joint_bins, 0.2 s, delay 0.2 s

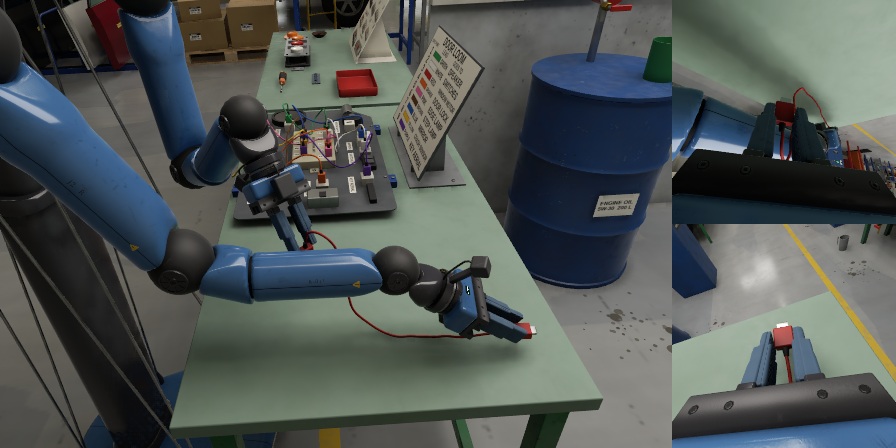R joints -9 22 68 -11 -30 -164, 756 -137 51, 87 3 -49, 1 -100 -4, 23. L joints -43 3 129 -1 -98 -4, 404 -78 159, 42 -36 -83, 71 71 5, 23. Torso joints 717. Base. Camera 561 -708 634, -12 82 -56, 99 12 -4

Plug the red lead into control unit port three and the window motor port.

124 132 132 129 110 147 0 146 147 105 127 123 94 0 128 128 128 128
